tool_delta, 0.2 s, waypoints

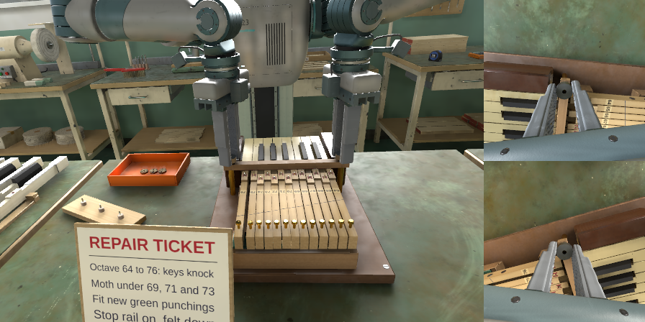R -44 278 572, 0 100 0, 47 0 88, 26. L 184 279 556, 0 100 0, 17 0 -99, 25. Camera 372, -3 45 89, 100 7 0

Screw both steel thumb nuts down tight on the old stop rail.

R500500500500500568475 L500500500500501580475
